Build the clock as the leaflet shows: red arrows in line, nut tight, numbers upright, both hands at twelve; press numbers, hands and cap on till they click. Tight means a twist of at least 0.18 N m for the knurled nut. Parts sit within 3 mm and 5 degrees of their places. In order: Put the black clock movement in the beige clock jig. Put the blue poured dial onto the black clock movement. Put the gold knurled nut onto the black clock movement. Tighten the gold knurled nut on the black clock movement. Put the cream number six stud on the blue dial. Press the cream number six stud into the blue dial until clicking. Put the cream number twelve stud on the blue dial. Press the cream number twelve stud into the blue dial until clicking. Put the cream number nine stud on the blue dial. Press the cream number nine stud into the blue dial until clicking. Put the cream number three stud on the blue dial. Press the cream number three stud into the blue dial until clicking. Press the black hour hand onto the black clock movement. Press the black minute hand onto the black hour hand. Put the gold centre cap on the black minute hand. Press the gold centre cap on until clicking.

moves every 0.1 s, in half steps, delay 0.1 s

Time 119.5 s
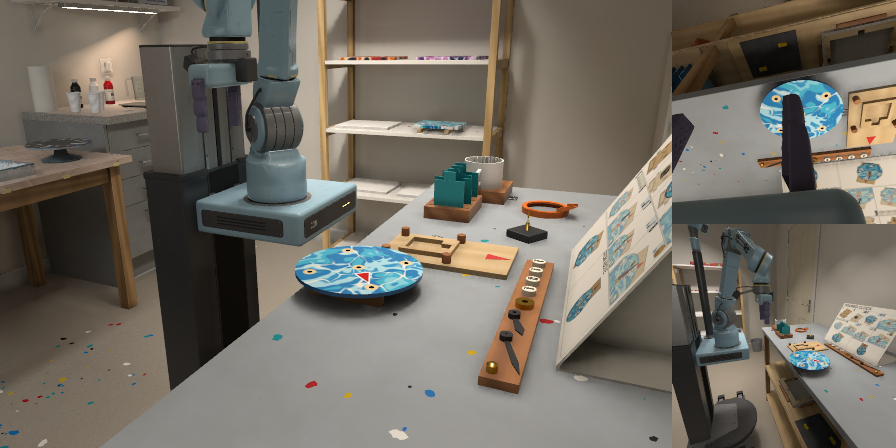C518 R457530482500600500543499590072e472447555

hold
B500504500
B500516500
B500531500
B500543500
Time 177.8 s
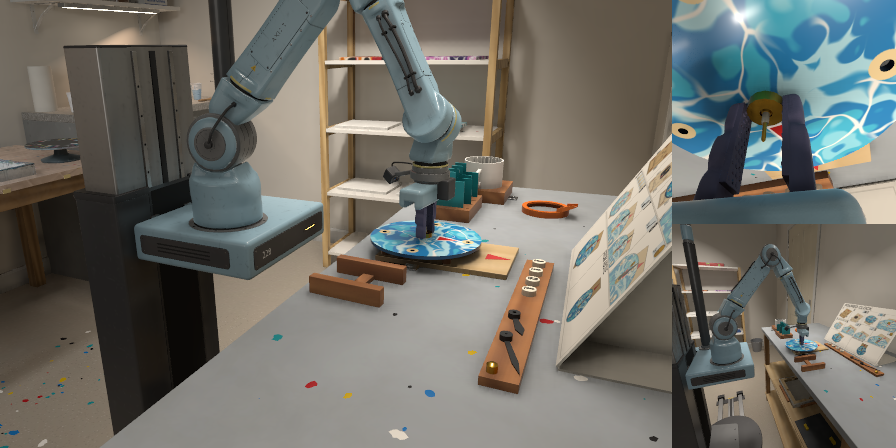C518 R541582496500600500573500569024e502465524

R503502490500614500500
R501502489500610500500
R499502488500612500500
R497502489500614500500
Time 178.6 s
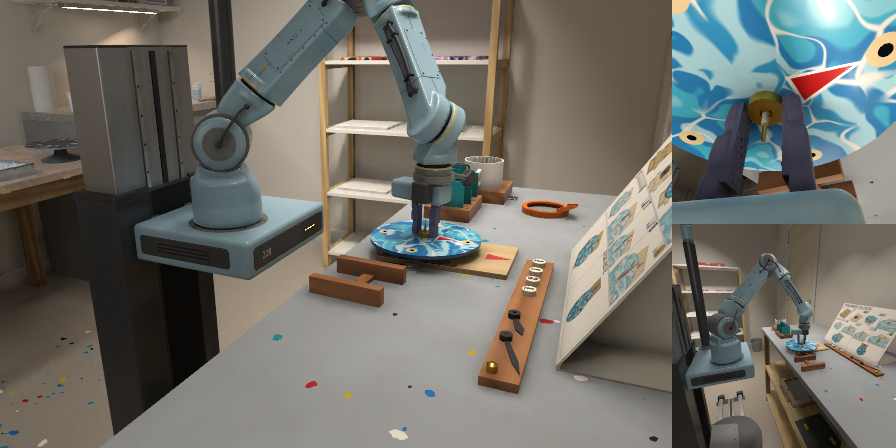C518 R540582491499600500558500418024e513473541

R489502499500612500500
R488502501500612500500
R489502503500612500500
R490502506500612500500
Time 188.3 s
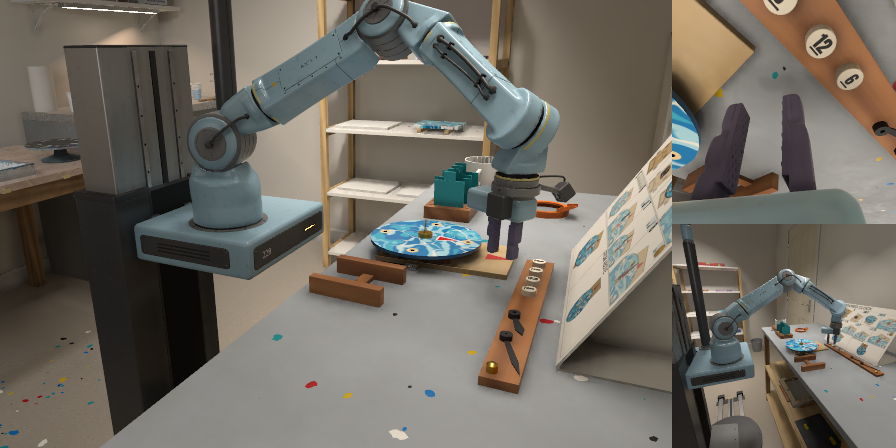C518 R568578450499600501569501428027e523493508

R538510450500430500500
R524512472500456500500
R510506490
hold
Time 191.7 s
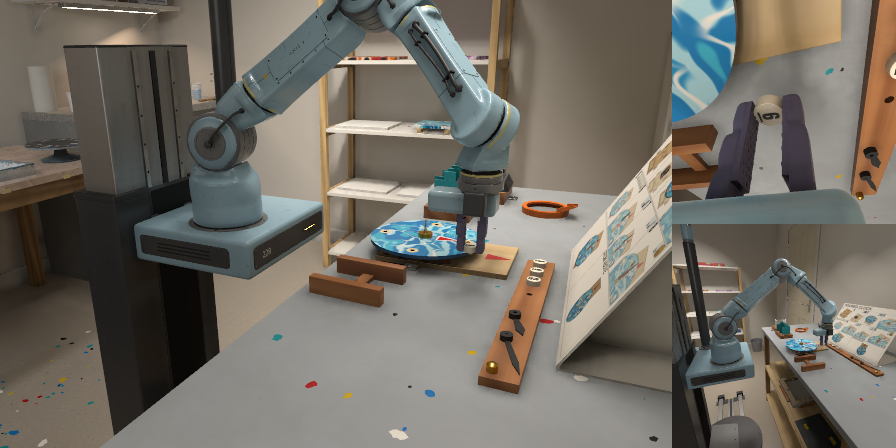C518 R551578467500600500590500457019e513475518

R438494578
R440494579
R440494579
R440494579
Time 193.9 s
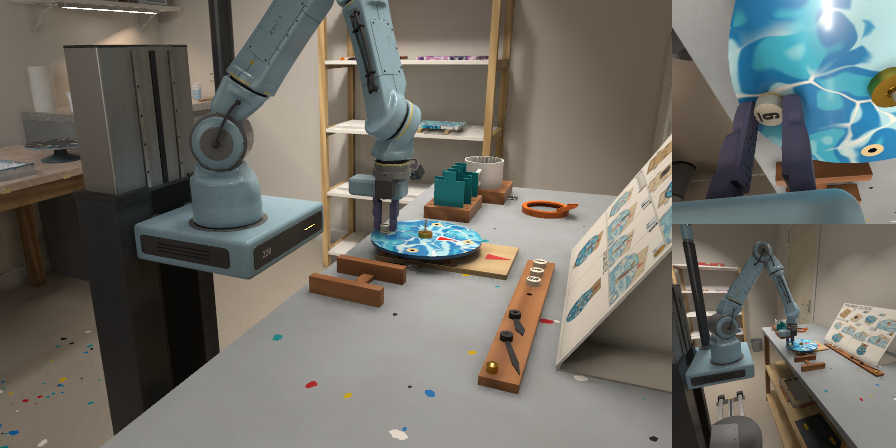C518 R523582501499600500591501458019e498460533

hold
R500502500500500500508
hold
R500502500500500500510
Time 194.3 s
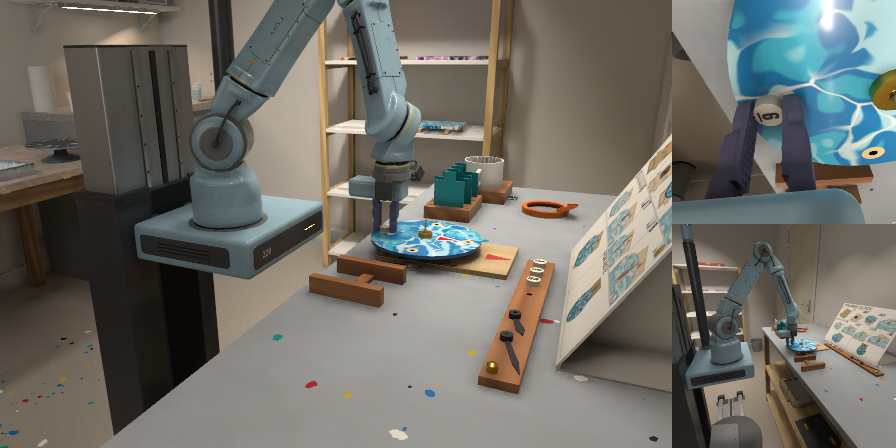C518 R523582501499600500591501458020e498460533

hold
R500500500
hold
R503500499
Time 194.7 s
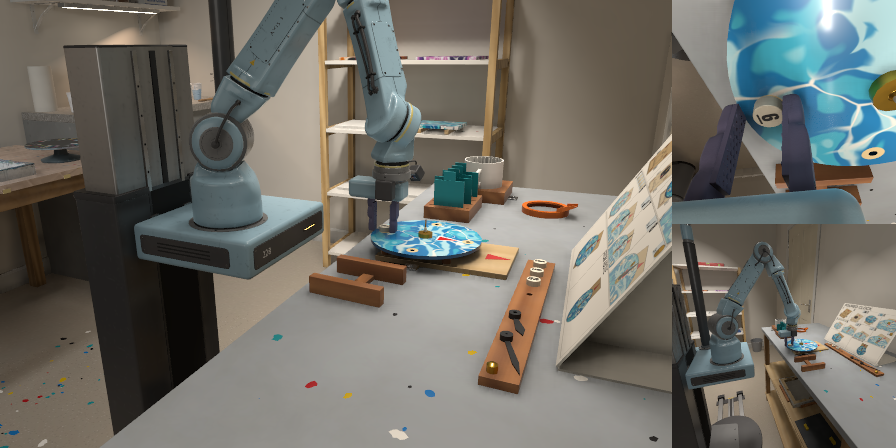C518 R523583501499600500591501458030e498460533

R504498497
R504494497500500500525
R503484499
R500478500
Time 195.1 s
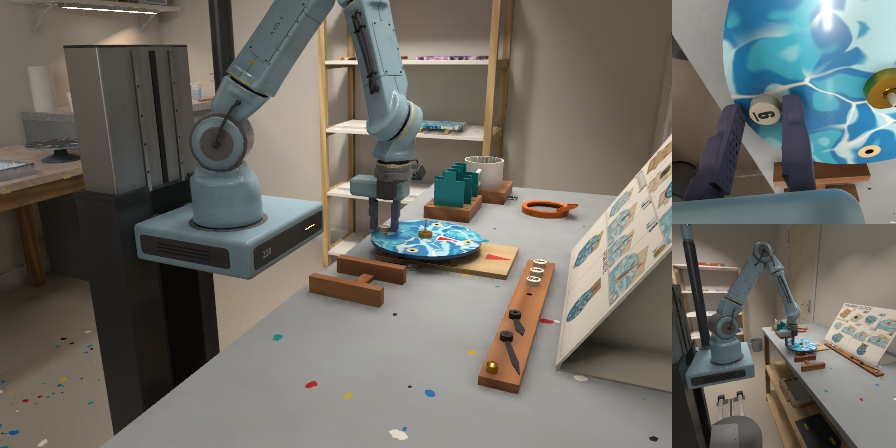C518 R524581501499600500591501458037e497460533

R499484502
hold
hold
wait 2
R501502498500502500472
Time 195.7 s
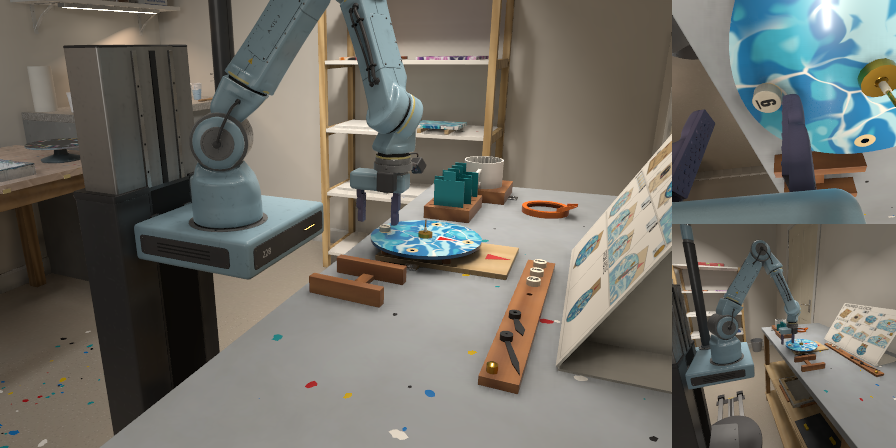C518 R524579501499600500591501458055e496459534

R501506498
R501512498
R500516500
R497512501
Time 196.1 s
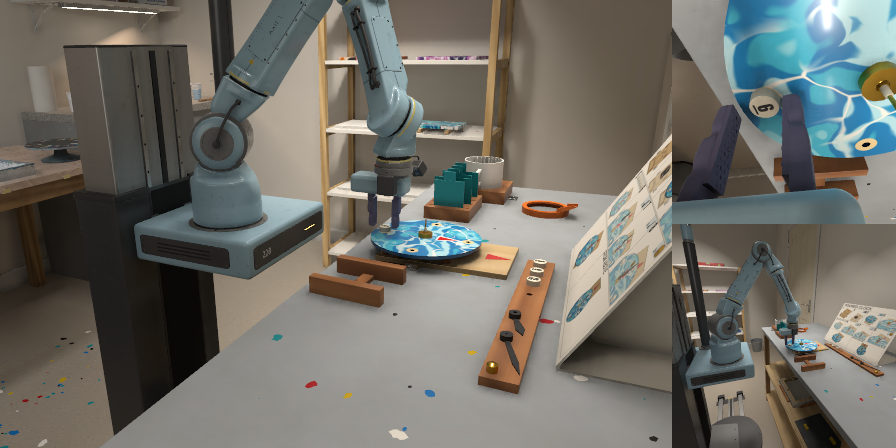C518 R524581501499600500590501457027e498460533

R496506503
hold
hold
R500500500500500500474
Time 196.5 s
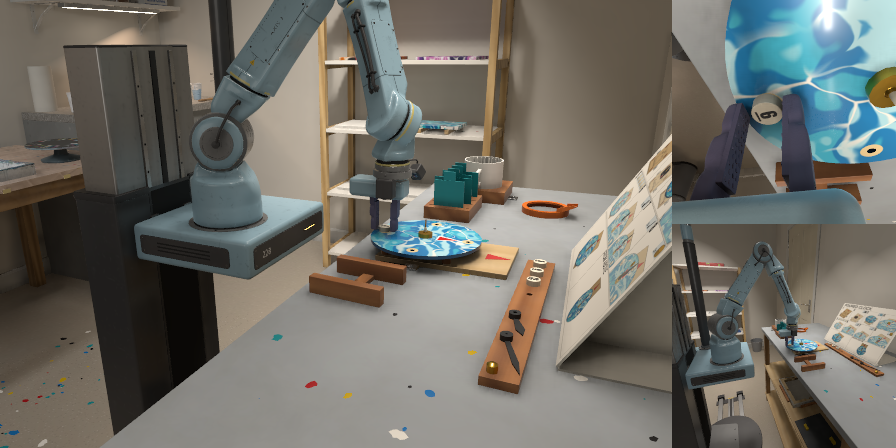C518 R523582501499600500590501457027e498460533

hold
hold
hold
hold
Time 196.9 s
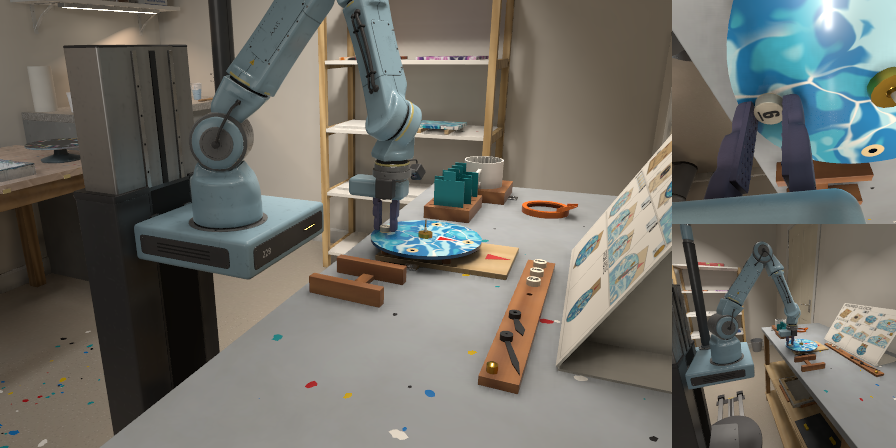C518 R523582501499600500590501457019e498460533

hold
hold
R501500498499506497500
R500500500499512497500
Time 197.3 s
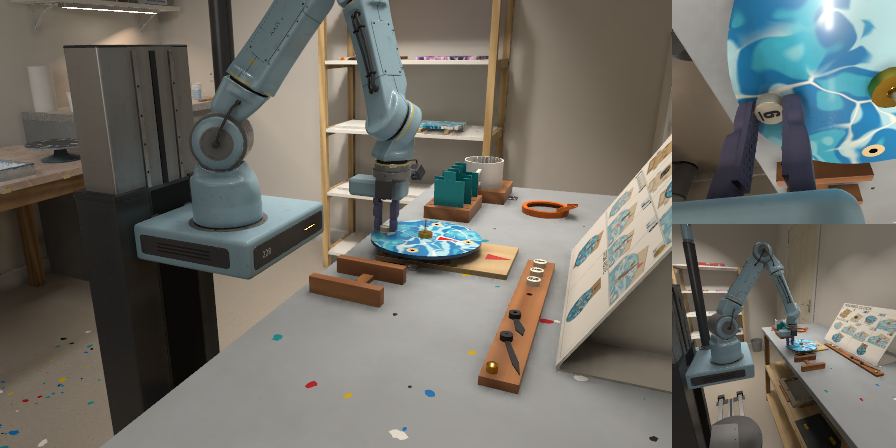C518 R523582501500600500590501456018e498460533

R500500500500510500500
R500500500500504500509
hold
R500500500500500500510
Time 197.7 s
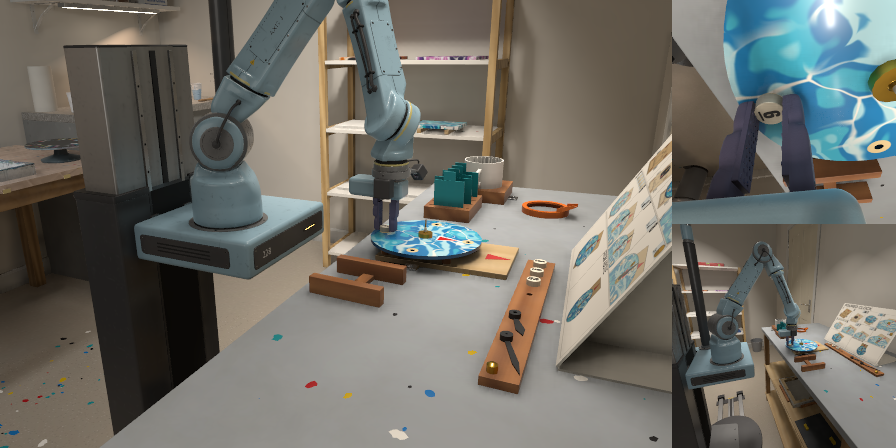C518 R523582501500600500588500452020e498460533

hold
hold
hold
R501500498
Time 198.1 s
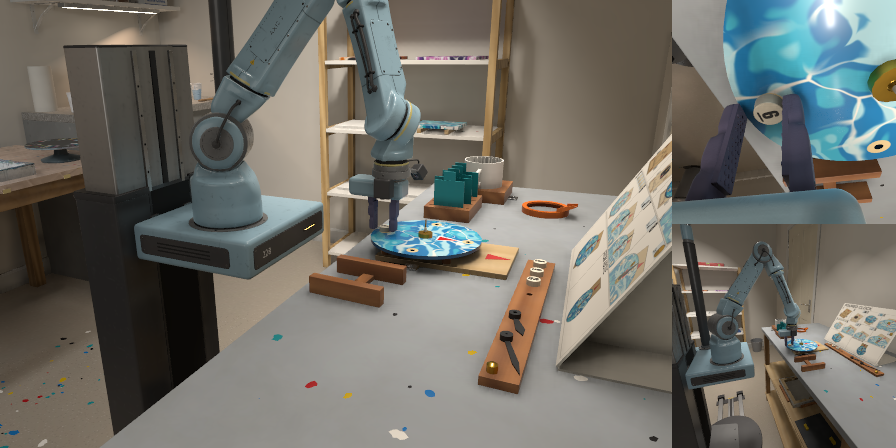C518 R523582501500600500588500452029e498460533

R504498497
R504494497500500500526
R503486499
R500482500
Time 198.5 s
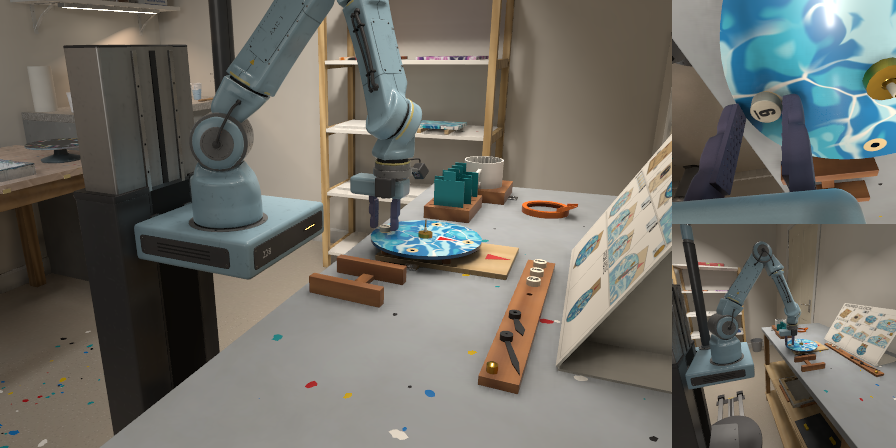C518 R524580501500600500588500452038e497460534

R500488500
R500496500
hold
hold
hold
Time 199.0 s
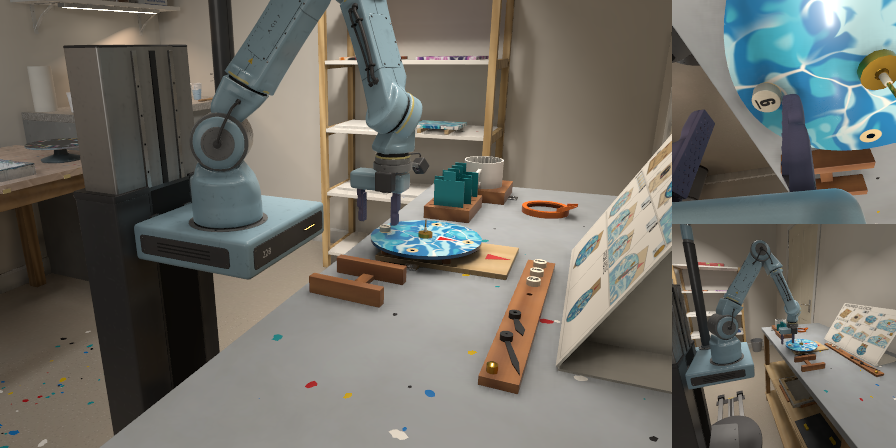C518 R524579501500600500588500452055e496459535

R524502490502496501500
R545502479501492503500
R551502477501492503500
R542500481502492501500
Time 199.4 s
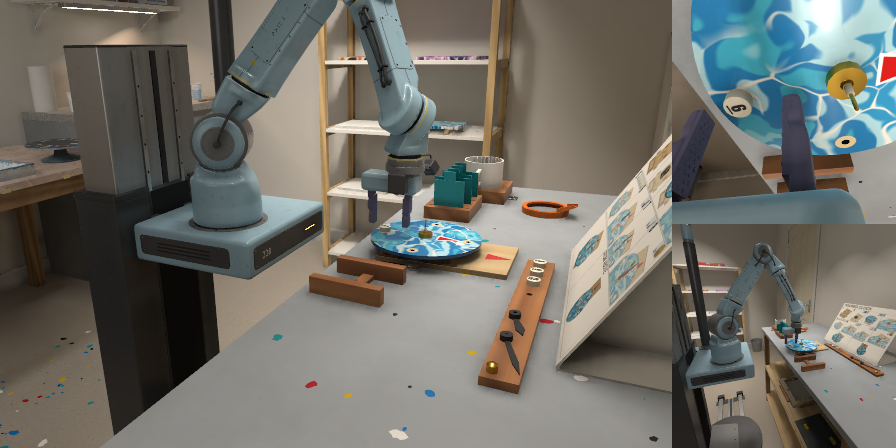C518 R531579497498600501590502456055e501462534

R524506488
R509510496
R502512501
R500512500498500499500
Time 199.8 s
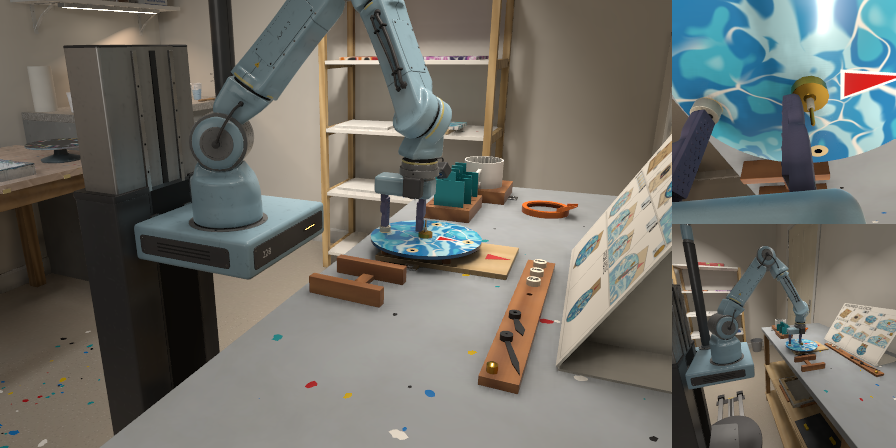C518 R535580496498600501591502458055e503464533

R500516500497500496500
R500520500497500494500
R500526500495500493500
R500530500494500490500
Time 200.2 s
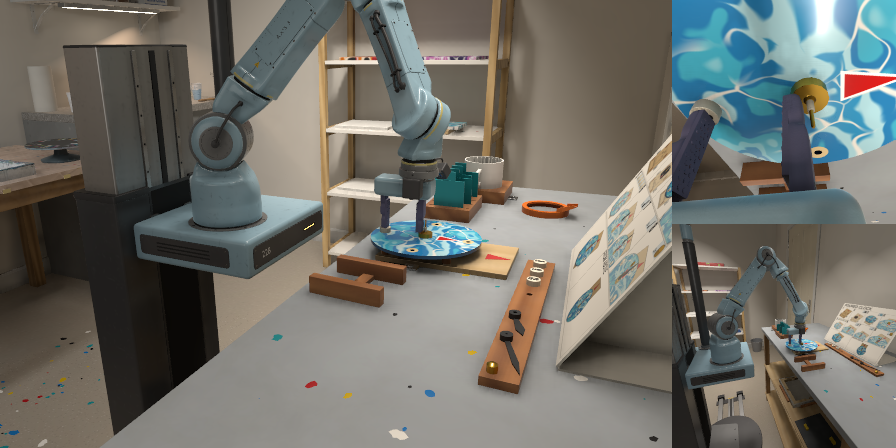C518 R534581496499600500591501458055e503464533

R500536500495500488500
R500540500493500487500
hold
hold
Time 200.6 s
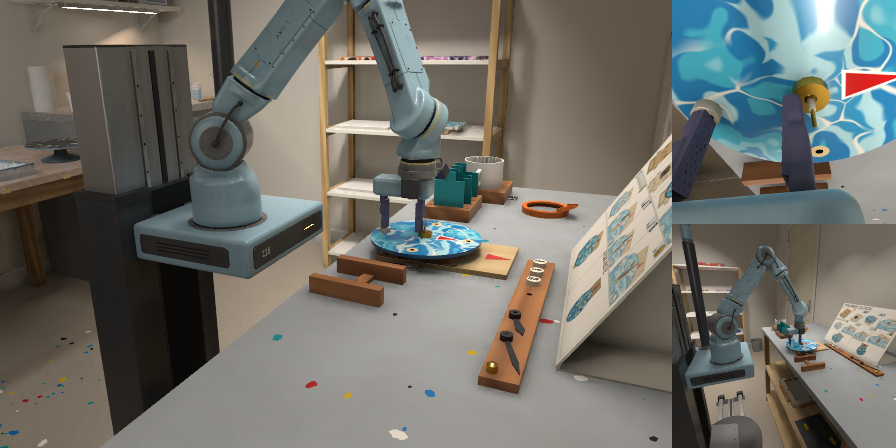C518 R534580496500600499590500457054e503464533

R502530501499498493500
R502518501503498499500
R502510501501498498500
R503502499498500499500
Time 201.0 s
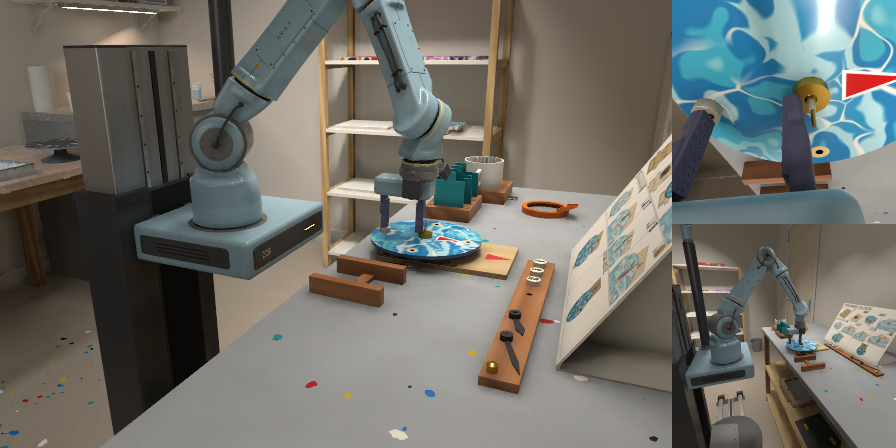C518 R534581496498600502590503457055e504465533

R503492499
R500482500
hold
R500496500
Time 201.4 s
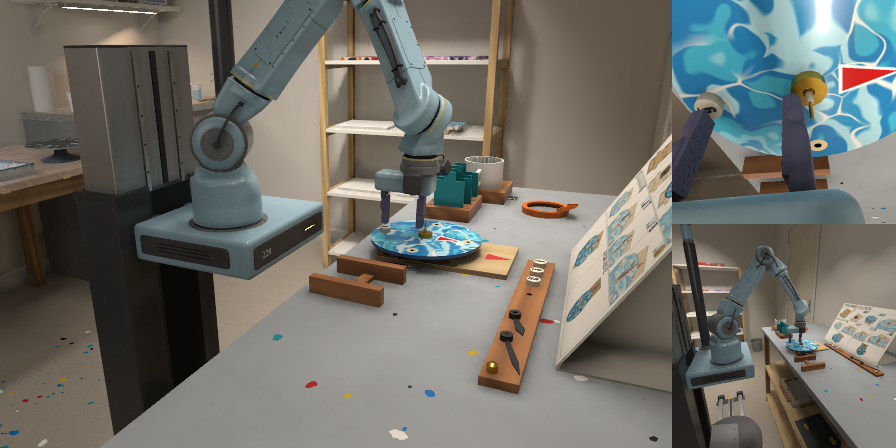C518 R534578496498600501590502457055e502463534

hold
hold
hold
R500488500
R502476496500500500472
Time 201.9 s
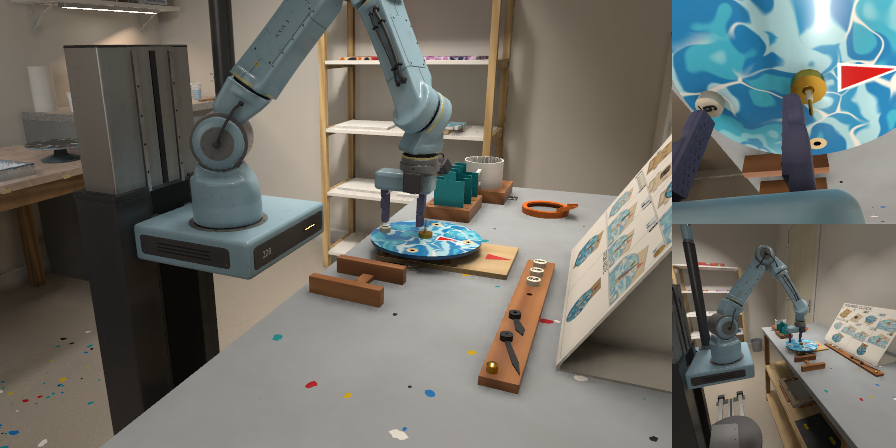C518 R535577496498600501590502457055e501463534

R517466482
R535464464
R551480448
R561502437
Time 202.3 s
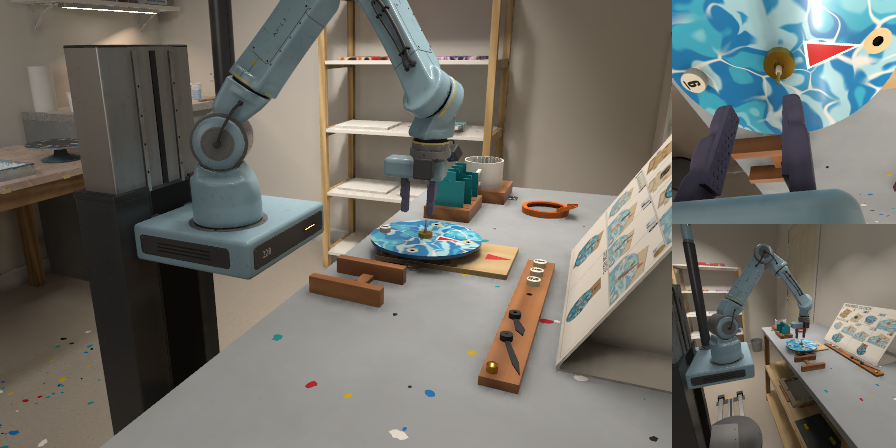C518 R541570489498600501590502457027e502463532

R566512431
R564512430501500498500
R564510430499500497500
R565510433
